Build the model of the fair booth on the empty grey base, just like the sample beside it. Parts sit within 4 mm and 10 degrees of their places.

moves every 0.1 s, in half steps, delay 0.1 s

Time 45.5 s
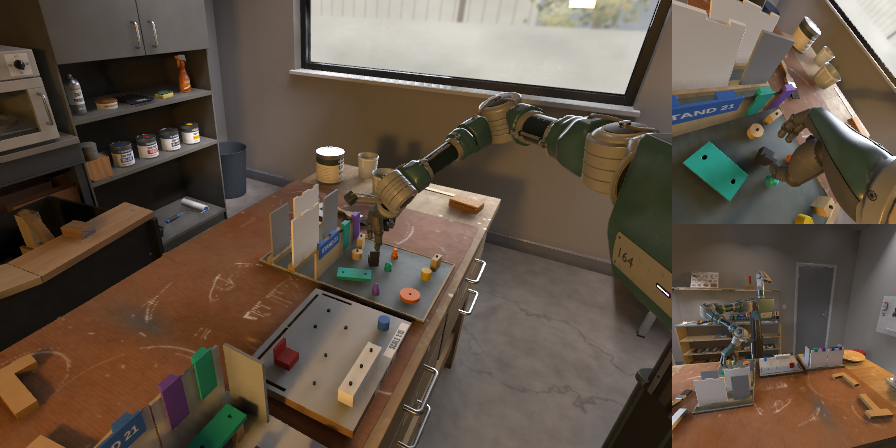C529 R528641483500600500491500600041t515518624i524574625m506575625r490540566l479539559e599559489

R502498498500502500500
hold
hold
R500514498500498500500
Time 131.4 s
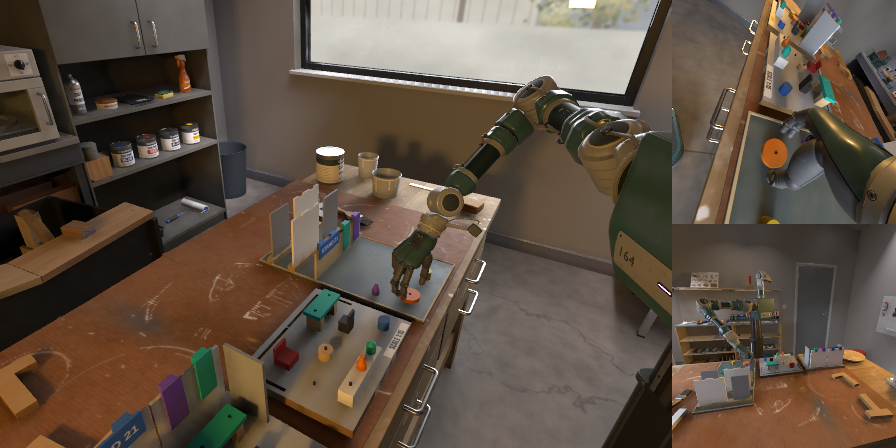C529 R548652448500600500424500435064t515507624i524586625m506586626r490540566l479539559e619550491

R500508496502500498500
R500518496
R500522496
R502518496
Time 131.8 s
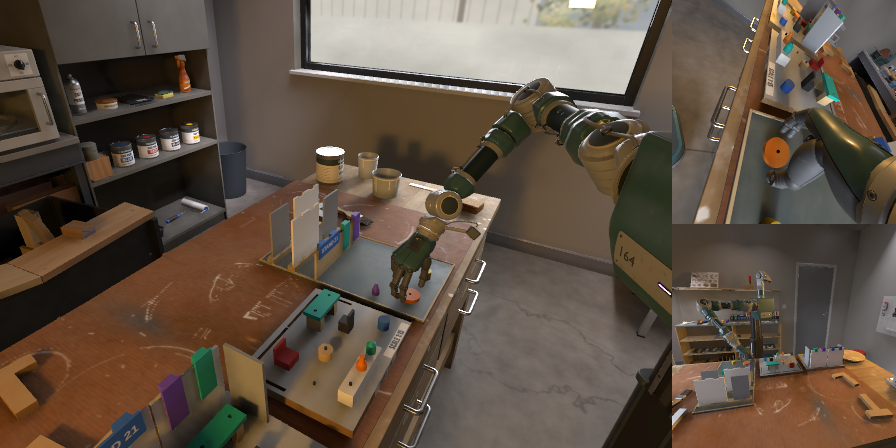C529 R547655448501600500424501435064t515507624i524586625m506586626r490540566l479539559e618551491

R502510496
hold
Rm500501500
hold
Rt500503500i500497500m500497500
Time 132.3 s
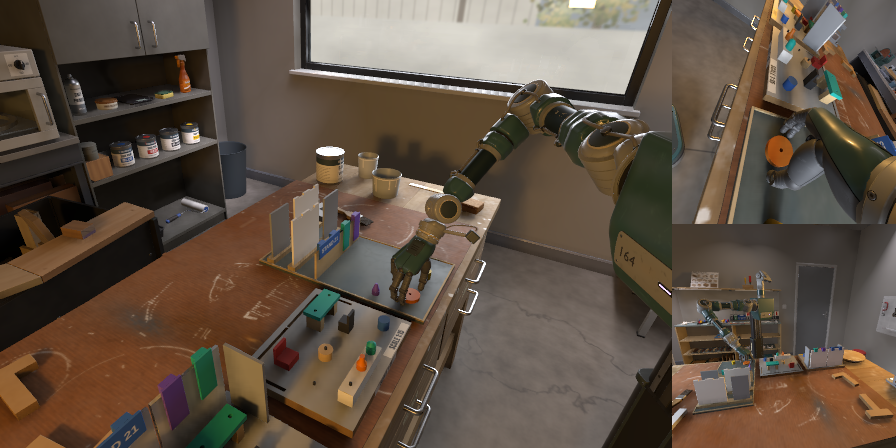C529 R548657448501600500424501435064t515507624i524586625m506586625r490540566l479539559e617552491

Rt500509500i500491500m500491500
R500498494t500502500i500499500m500499500
Rt500507500i500497500m500497500r500500499l500500499
R502498496t501512499i499495500m500495499r500500497l500500497
R502498496t501515498i499492499m500492498
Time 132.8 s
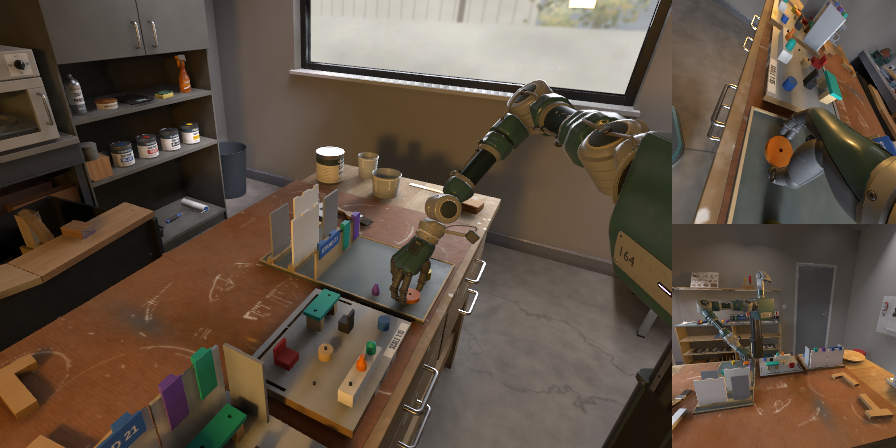C529 R547657448501600500424501435052t515514624i524581625m506581625r490540565l479539559e617552491

Rt501513498i499492499m500492499r500500497l501500497
Rt500512498i500491499m500492499r500500497l501501498
Rl501501498
Rt500513498r500500497l500500498
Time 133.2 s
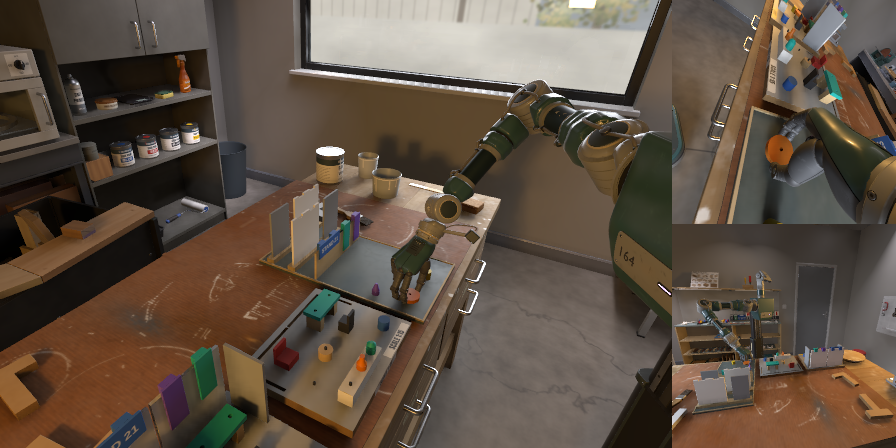C529 R547657448501600500424501435043t515519624i523577625m506577625r490540562l479540555e617552491

Rt501513498i499493499l500500498
Rr500501497l500500498
hold
R502496494m500494499r500501498l500501498
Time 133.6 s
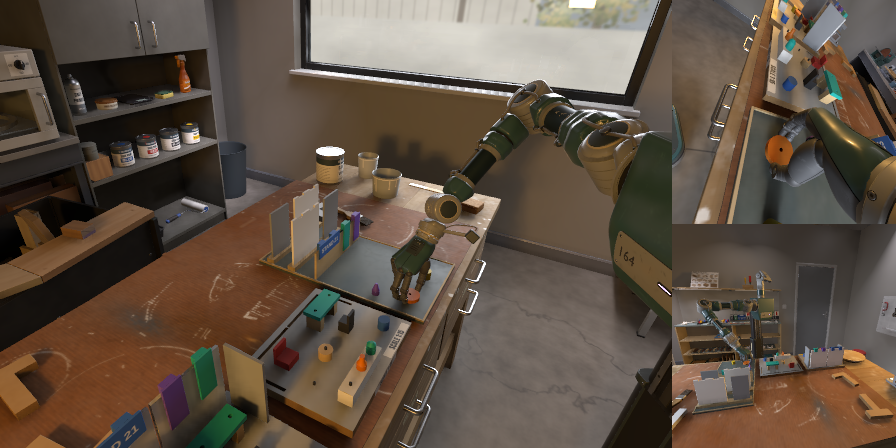C529 R547657448501600500424501435043t515519624i524577625m506577625r490541558l479540552e617552491

R499484488500504500500
R494470480500508500500
R492470469500514500500t501512498i499494499r500501499
R487476461500518500500m500495499l500501500
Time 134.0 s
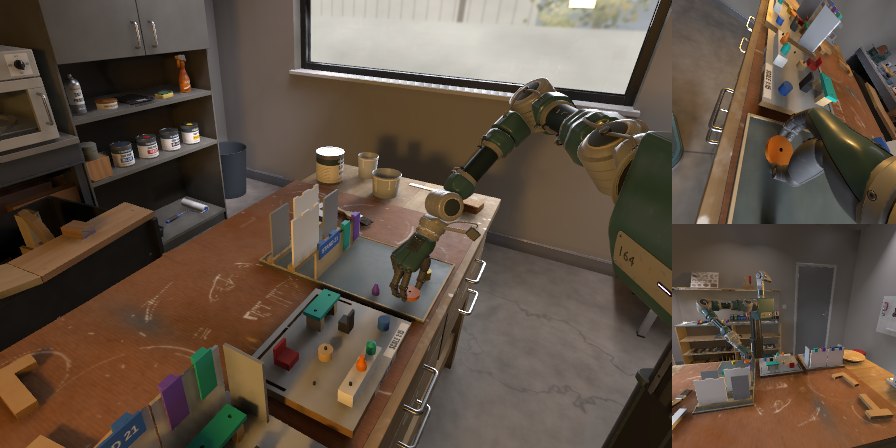C529 R546652445501600500421501439043t515519624i524577625m506577625r490541557l478541551e618551491

R485478459500522500500r499502499
R485478459500524500500m500494499
R482476449500528500500t502513498
R475474438500534500500
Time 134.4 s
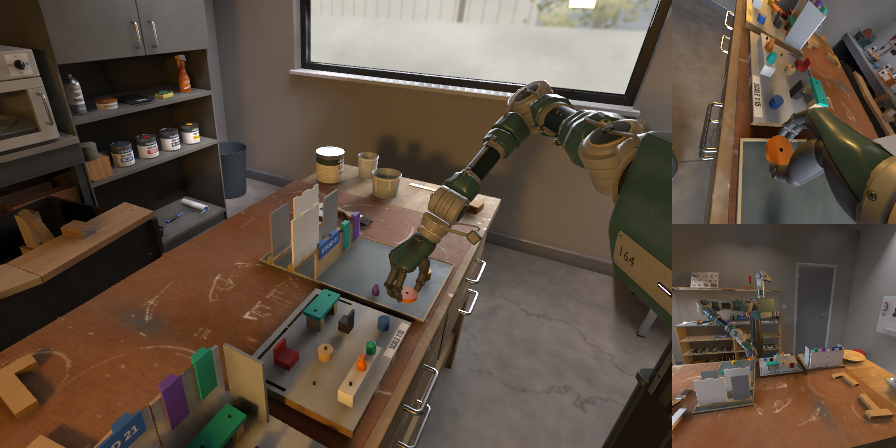C529 R543648438501600500413501452043t515519624i523577625m506577625r490543556l478542551e617552491

R468472428500540500500
R460472421500548500500
R451470416500554502500
R439472418502556502500
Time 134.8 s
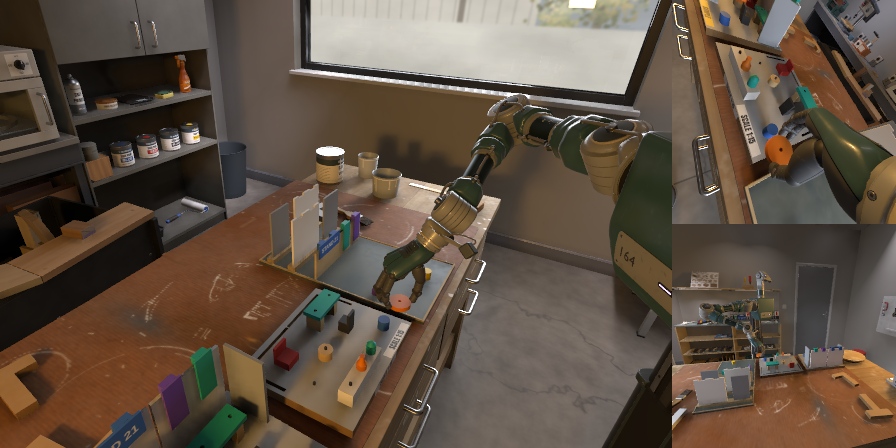C529 R534642420501600500401501486043t516519624i523577625m506577625r490543556l478542551e599564489

R430478425502558500500
R423486434502558500500t500512498e368562432
R417492440502556502500e377552421
R412498447502554502500e391544412
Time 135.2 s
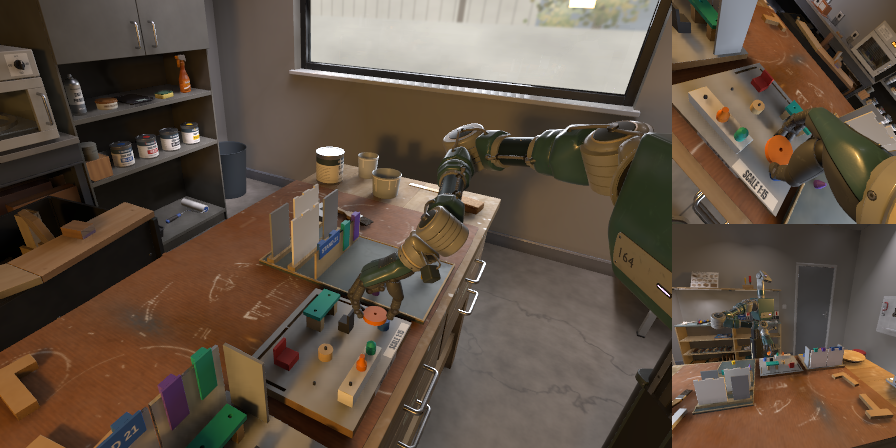C529 R519638407500600500403500523043t516519624i523577625m506577625r490543556l478542551e578575479

R414504449500552500500e403530409
R420514454500548500500e419524410
R431524463502542502500e440524420
R458530477502526502500
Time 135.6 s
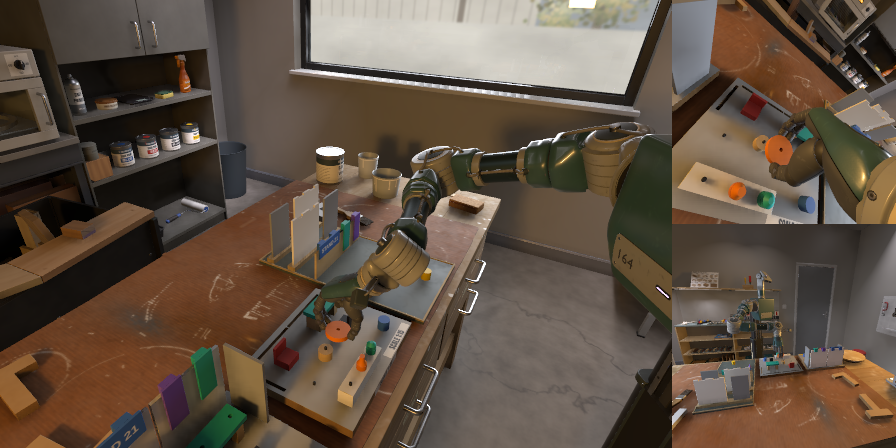C529 R499641396501600500420500560043t515519624i523577625m506577625r490543556l478542551e553584456

R485530489500510502500
R498518498500502502500
hold
hold
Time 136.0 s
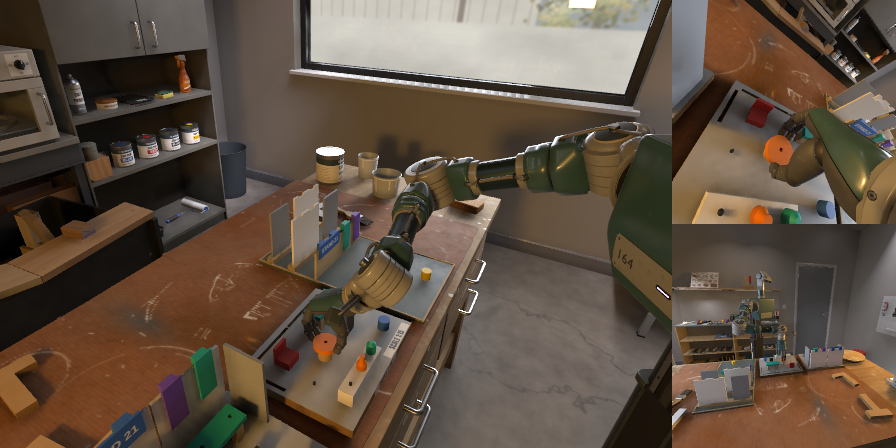C529 R497646395500600500423500564043t515519624i523577625m506577625r490543556l478542551e552586452

hold
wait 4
R504498500
hold
R502498500
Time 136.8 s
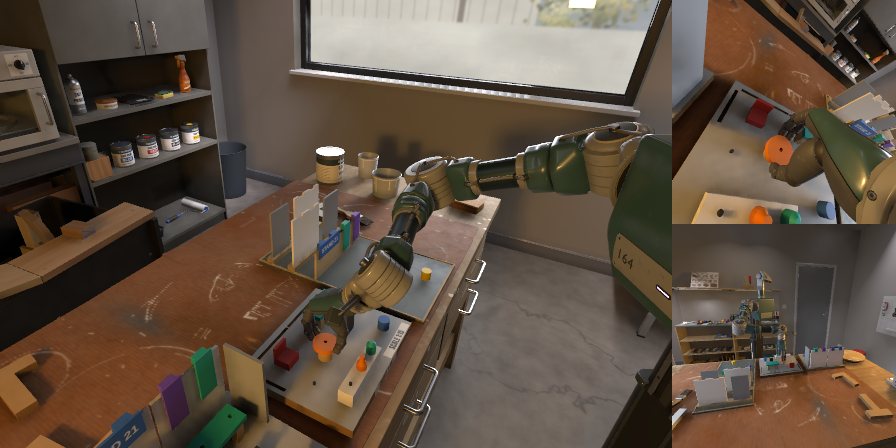C529 R497646395500600501423499564043t515519624i523577625m506577625r490543556l478542551e552586453

hold
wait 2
R502502500502500498500
R502506500502500494500
R502508498
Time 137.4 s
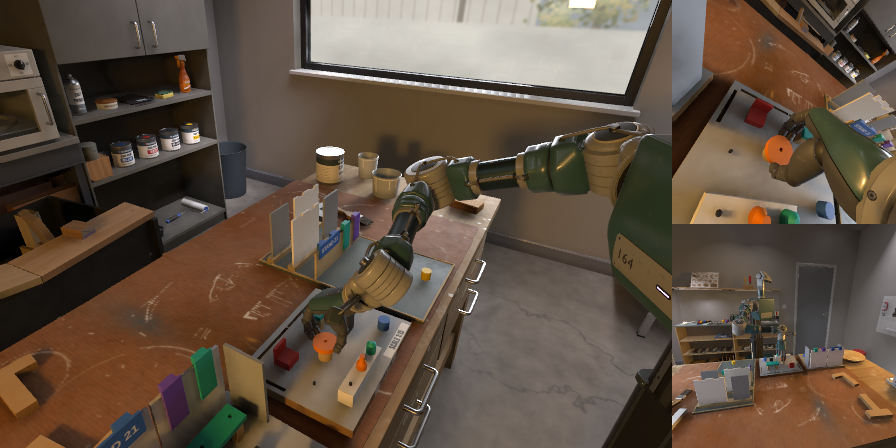C529 R497646395501600501423500564043t515519624i523577625m506577625r490543556l478542551e552586452

R502508498502500498500
R502510498
R502510498
R502506498
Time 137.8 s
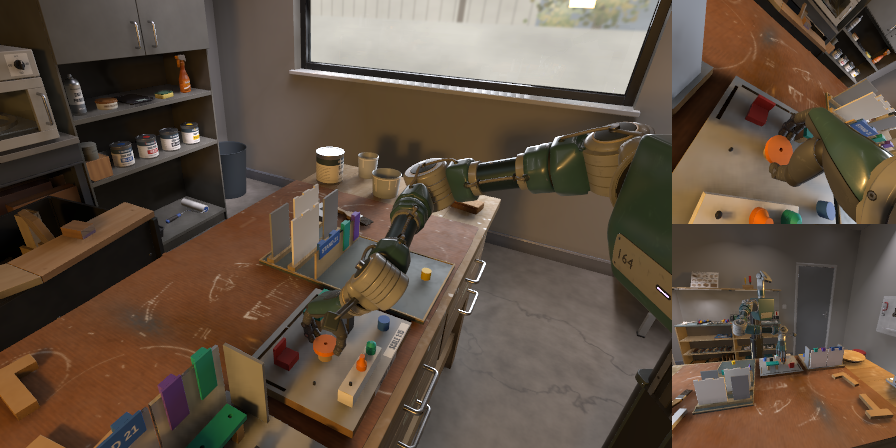C529 R497648395503600502423501564043t515519624i523577625m506577625r490543556l478542551e552587452

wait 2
Rt500508499i500496500m500496499
Rt500502500i500499500m500499500
Rt500499500i500501500m500501500
Rt500499500i500501500m500501500
Rt500498500i500502500m500502500
Rt500498500i500503500m500503500
Rt500493500i500506500m500506500r500499502l500499501
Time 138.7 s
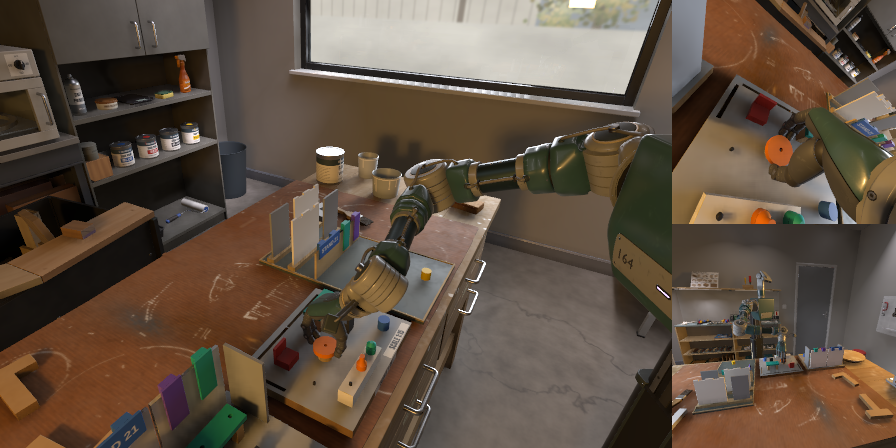C529 R497649395503600502423501564048t515516624i524579625m506579625r490543556l478542551e552587451

Ri500504500r500498504l500498503
Rm500503500r500499503l501498506
Ri500501500r500499506l501499503
hold
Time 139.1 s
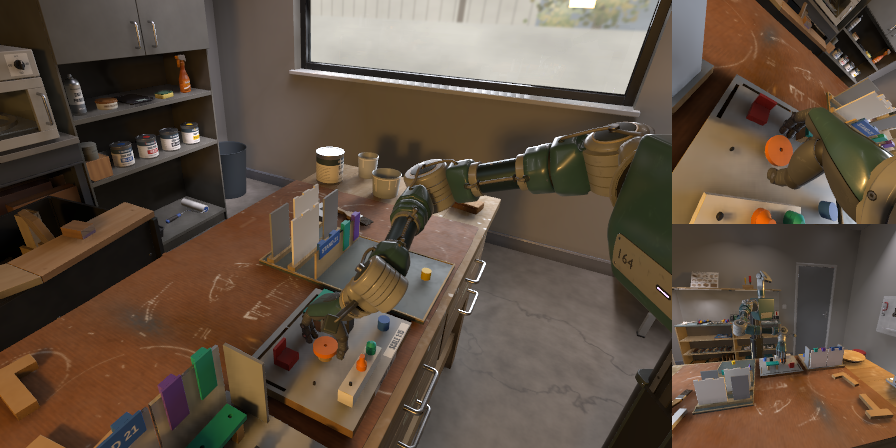C529 R497649395503600502423501564059t515510624i524583625m506584625r490541560l478540555e552587451

Rr500500504l500500502
R502498498r500500502
Rr500500502
Rl500500502
R502496498
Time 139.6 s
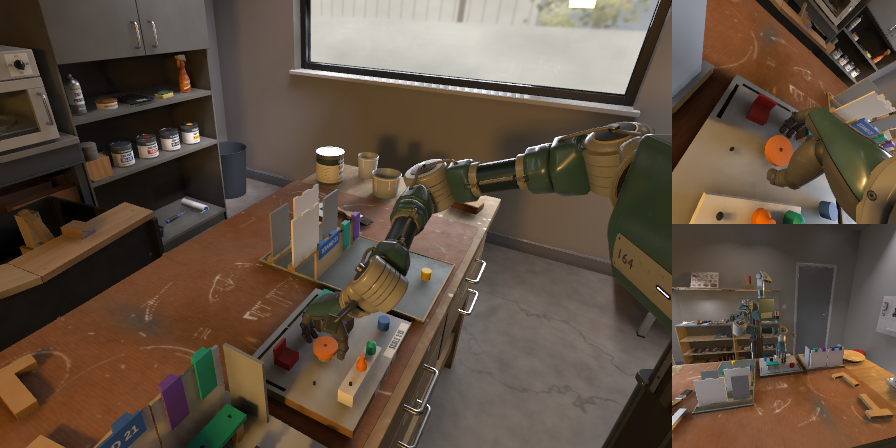C529 R497649395503600502423501564060t515510624i524584625m506584625r490541565l478540558e552587451

R502494498l501500501
R502490498l501499501
R502486500
R502484500
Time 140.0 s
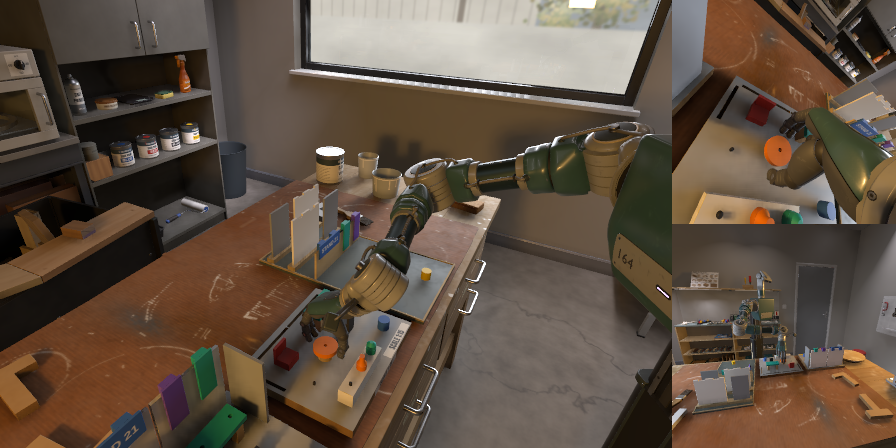C529 R497647395503600502423501564060t515510624i524584625m506584625r490541566l479539560e552587452

R502486498r500500501
R502492498
hold
hold
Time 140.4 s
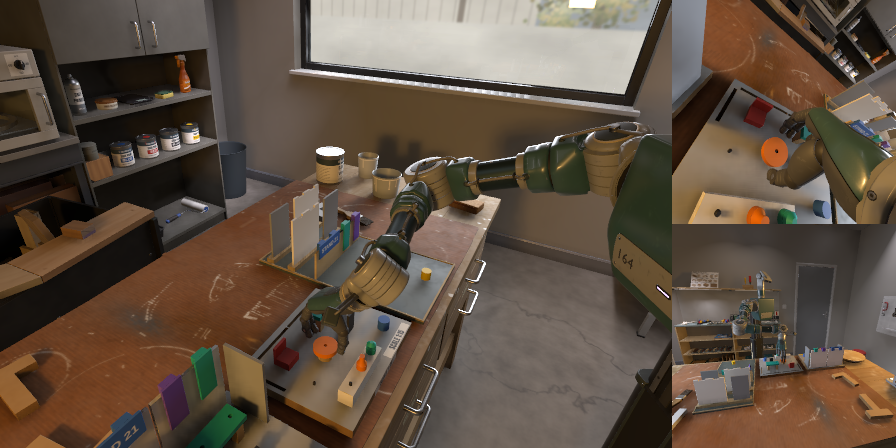C529 R497645395503600502423501564060t515510624i524584625m506584625r490541566l479539560e552586452

R504482500t500503500i500497500m500497500
R506464506t500509500i500491500m500491500
R516448523500502500500t500512500i500488500m500488500e508472527
R528446544500506500500t500511500i500489500m500489500e520466545
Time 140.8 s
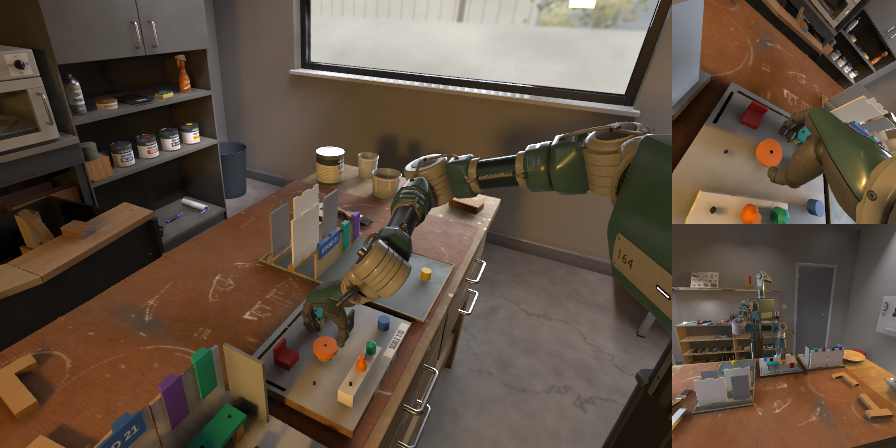C529 R498639398503600502423501564044t515517625i524576625m506576625r490541566l479539560e552583455

R539464565500508502500t500503500i500499500m500498500r500500499
R548492580498508502500i500499500m500498500
R551510586498508500500t500499500i500499500
R551518586500508500500t500506499i500495499m500496499l500500499
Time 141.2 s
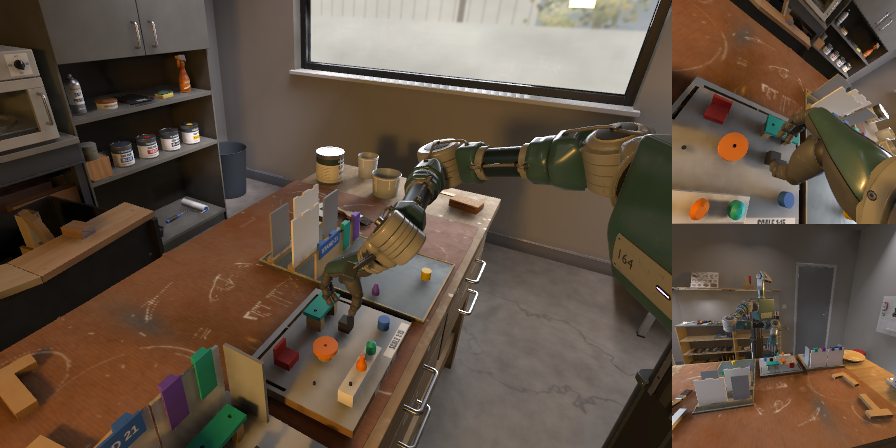C529 R507635414502600501427501569036t515520625i524572625m506571625r490540566l479539560e564579469

R549524584500510502500t500502500i500498500m500499500l501500500
R549526584500510502500t500504500i500499500m500498500e574474554
R549526584500510500500t500507499i500497500m500496499r500500498l500501498
R547526585500508500500t499500500i500500501m500501500r500500501l499500500
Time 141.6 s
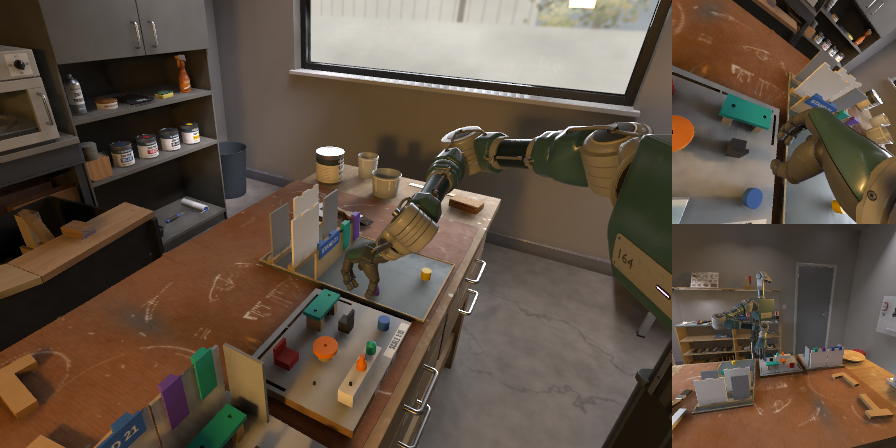C529 R517641433501600500432500574028t515526624i524569625m506568625r490540565l479539559e580574481

R544526581500508500500t500498500i500501500m500502500r500500501l500500501
R542524573500508500500
R532518552500506500500
R521510532500504502500
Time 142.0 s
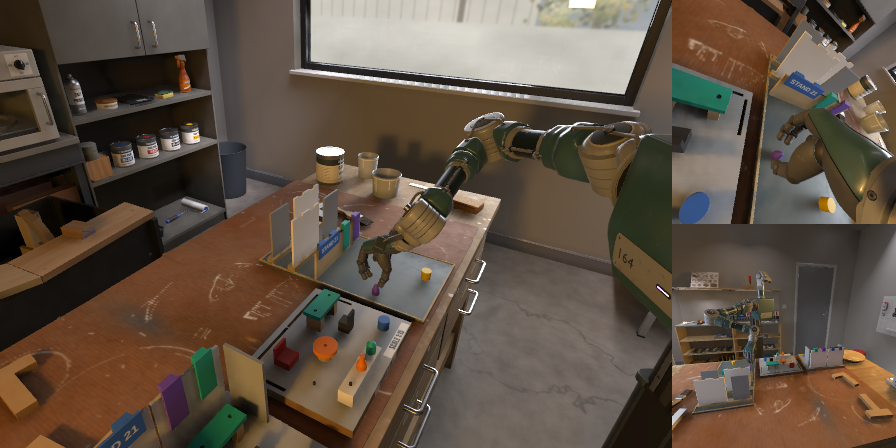C529 R526646449500600500436500577031t515524624i524570625m506570625r490540566l479539560e593569487

R509504515
hold
hold
hold
hold
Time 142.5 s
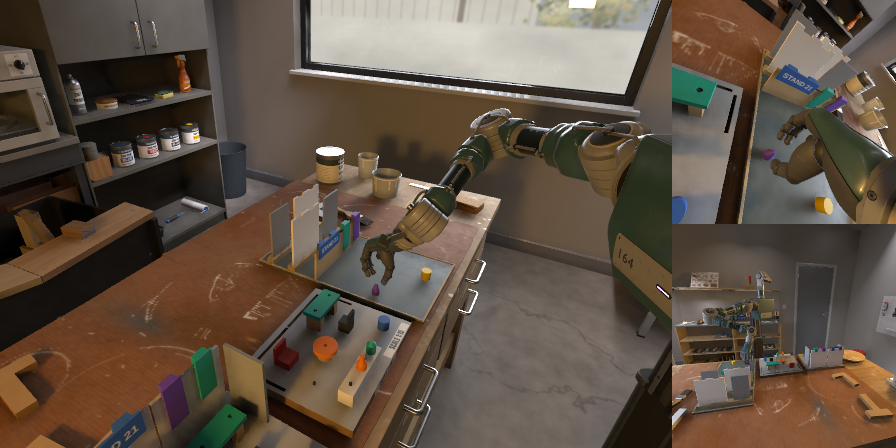C529 R527647451500600500437500578031t515524624i524570625m506570625r490540566l479539560e595568488

R502510496
R502522496
R502532498500500498500
R502536500
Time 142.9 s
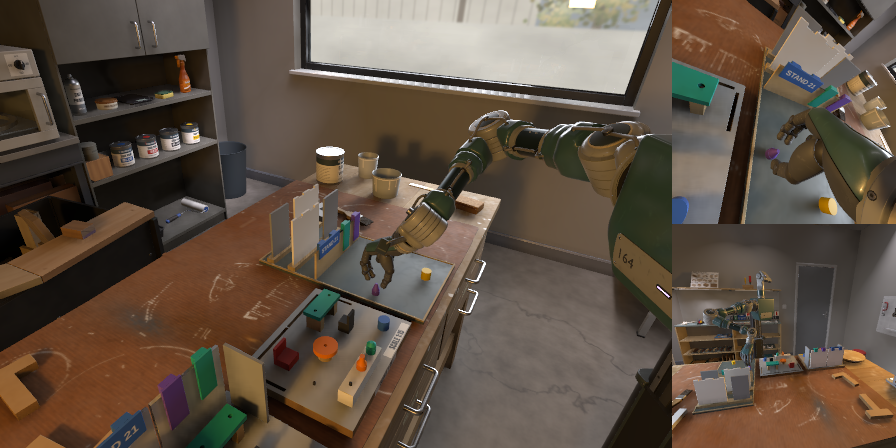C529 R526651451500600500437500578031t515524624i524570625m506570625r490540566l479539560e594570487

R504532498
R504522498
R504510498
R502502498
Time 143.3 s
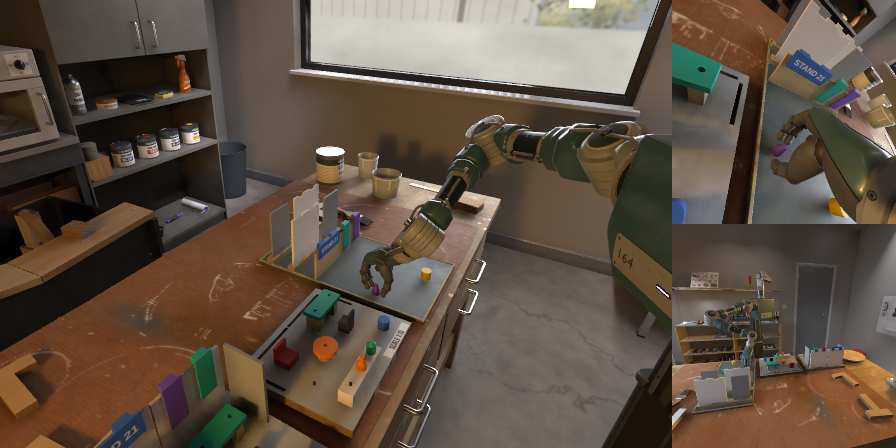C529 R527656451501600500437500578031t515524624i524570625m506570625r490540566l479539560e593572486

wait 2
Rt500505500i500495500m500495500
Rt500510500i500490500m500490500
Rt500504500i500499500m500499500r500500499l500500499
Ri500499500m500499500r500499500l501500500
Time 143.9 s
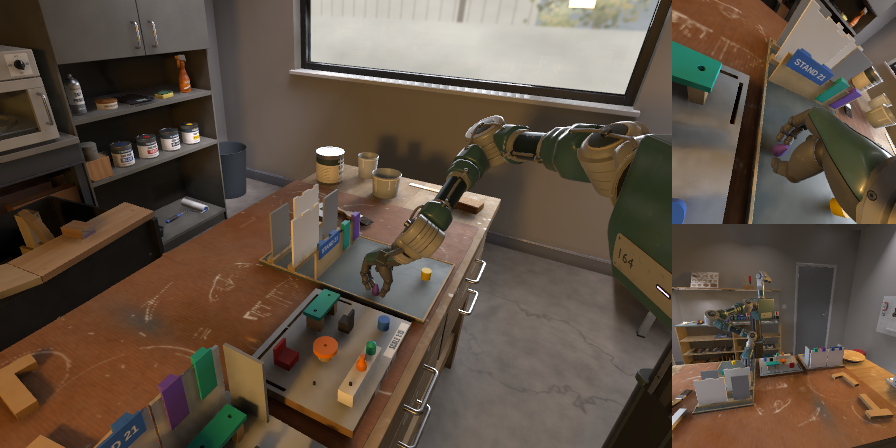C529 R527656451501600500437500578018t515530624i524563625m506564625r490540566l479539560e593572486

Rt500503500i500497500m500496500l501500500
Rt500504499i500496499m500496499r500500499
Rt500501500i500498500m500499500r500501500
Rt500501500i500499500m500499500
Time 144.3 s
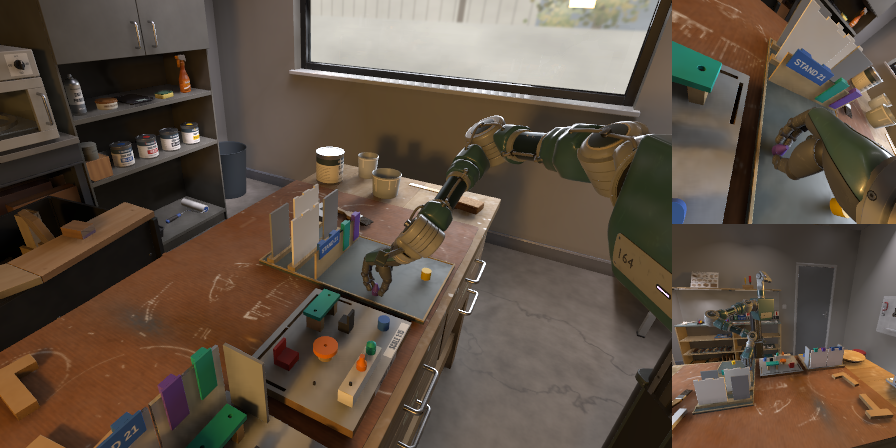C529 R527656451501600500437500578015t515532624i524562625m506562625r490540566l479539560e593572486

Rt500507498i499497499m500496499r500500499l500500499
Rt501512496i499494498m499494498r500500497l500500497
Rt501514496i499493498m499494498
Rt501512496r500500497l501500497
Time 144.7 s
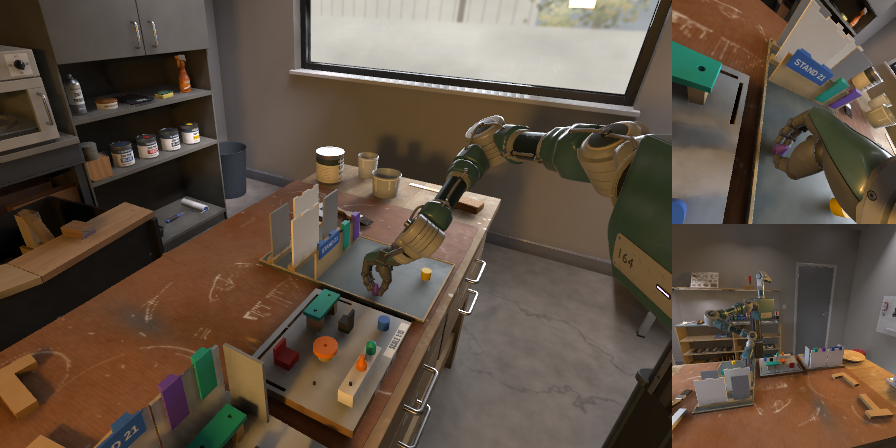C529 R527656451501600500437500578013t515533624i524561625m506561625r490540565l479539558e593572486

Rr500500497
Rl501500498
Rr500500497l500500498
R500490494
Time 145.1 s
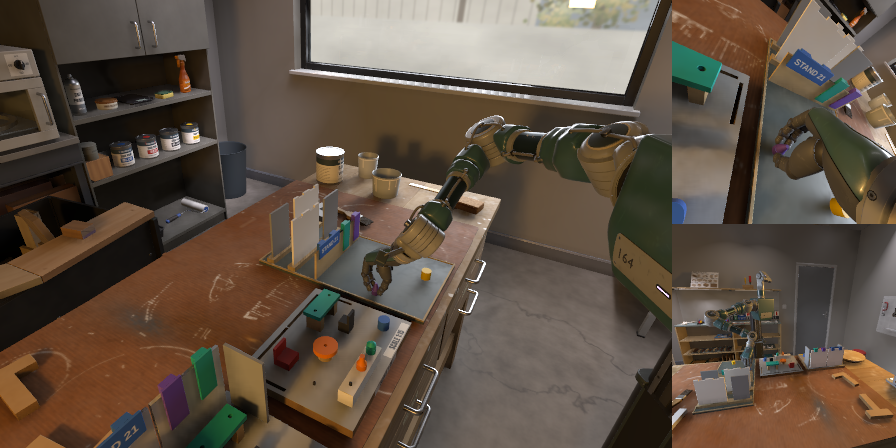C529 R527656451501600500437500578012t516534623i524561625m506561625r490540561l479539555e593572486

R499476488500498500500t500511497r500501497l500500498
R496462470500494500500
R492452446500488500500e482496495
R486448425500482500500m500494497r499501498l500501499e465502487
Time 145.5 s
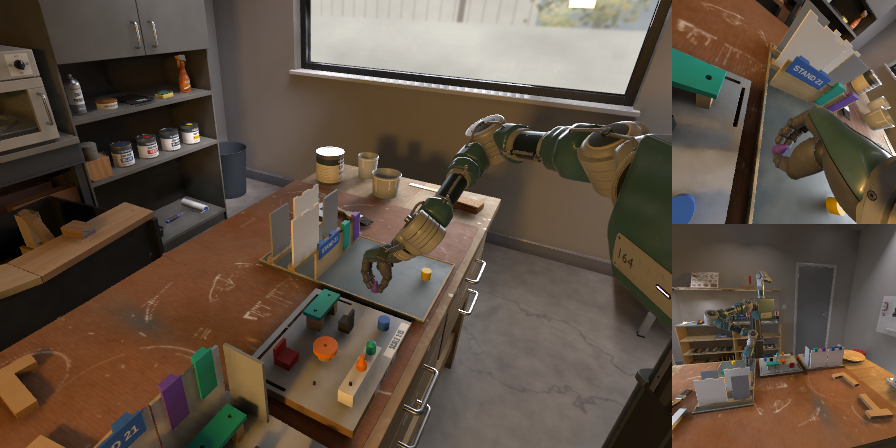C529 R526650447501600500435501576012t515534624i524561625m506561625r490541558l479539553e591572486

R481450413502480500500e454512482
R481452409500480500500e448514476
R483452407500480500500r500502499l500501499
R483456407500480500500
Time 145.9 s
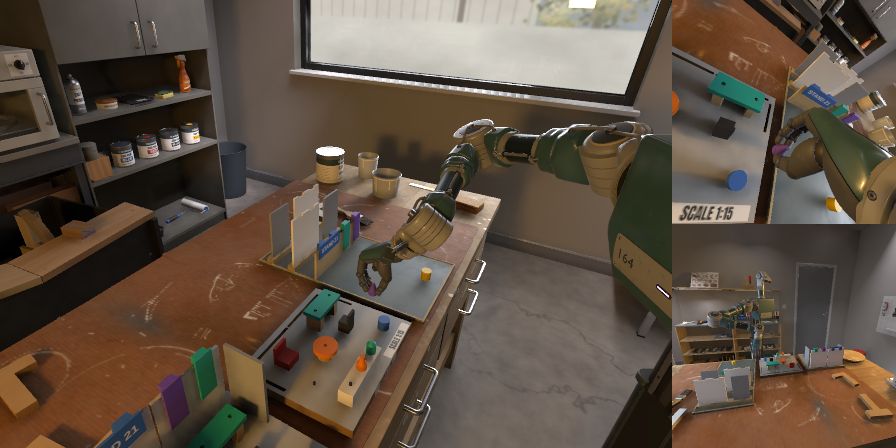C529 R521640428501600500424500566012t515534624i524561625m506560624r490542557l478540552e580575480

R481462405500478500500
R480470403500478500500
R480476401500478500500e434514447
R480484399500478500500e433512441
